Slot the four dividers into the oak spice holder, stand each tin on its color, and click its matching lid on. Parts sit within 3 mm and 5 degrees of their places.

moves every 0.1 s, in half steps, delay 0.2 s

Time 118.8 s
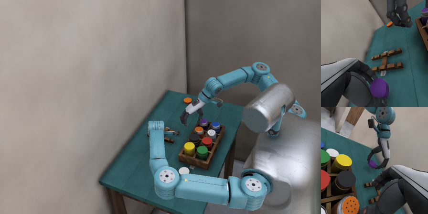C538 R519759545494600499403493478055t515511624i521582626m504582625e612719582 L478768521500600500521500402044t515483624i521424625m504424625e486725426

R501520613500514498500e516518506 L597478552
R501520613501514498500e514518505 L597478552
R499518614501514498500e507516502 L597478550
R499518614501514498500e498512500 L597478550
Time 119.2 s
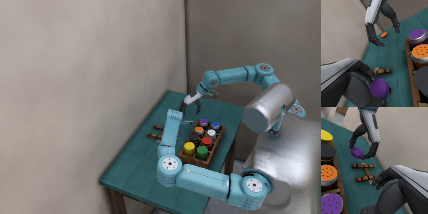C538 R518763569496600499401496488055t515511624i521582626m504582625e615722583 L498764532500600500521500402044t515483624i521424625m504424625e490720438

R499518614501514498500e487512499 L597478550
R501520613501514498500e477510498 L597482550
R499520614501514498500 L592488547
R501520611501514498500 L583496543
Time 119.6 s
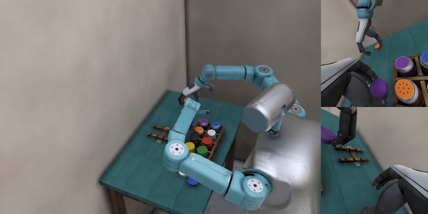C538 R518767592498600499400498497055t515511624i521582626m504582625e613725583 L519760542500600500521500402044t515483624i521424625m504424625e498716452

R499528605501512498500 L559510531
R499532595501512498500 L533518517e520500524
R499534564 L512514505
R500530535502504500500
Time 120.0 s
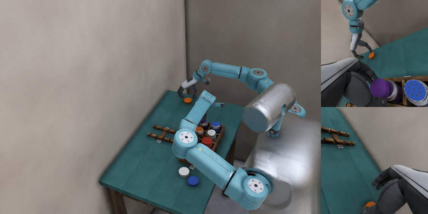C538 R518772615500600499400500506055t515511624i521582626m504582625e602728580 L534760550500600500521500402044t515483624i521424625m504424625e505715461

R499518515
L500502500
hold
R500500500
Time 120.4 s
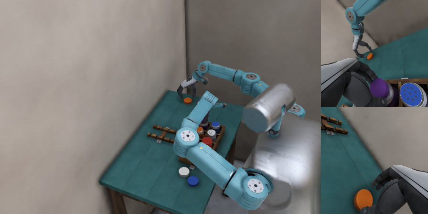C538 R518777622500600500400500509055t515511624i521582626m504582625e598731578 L534761551500600500521500402044t515483624i521424625m504424625e506715461

hold
R500508502 L500504500502500500500
R500522500 L502510500504500499500
R500532500t500506500i500496500m500495500 L502516500504500499500t502486498i499509499
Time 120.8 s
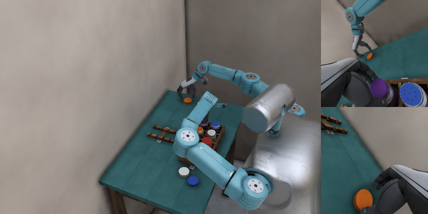C538 R518777622500600500400500509055t515511624i521582626m504582625e598731578 L534761551500600501521500402044t515483624i521424625m504424625e505715461

R502534500 L500516500
R502526500i500495500m500495500 L498512500
R500514500t500504500i500495500m500495500 L498508500
Rt500499500i500499500m500495500 L498506500t500493499i500505499m500502499
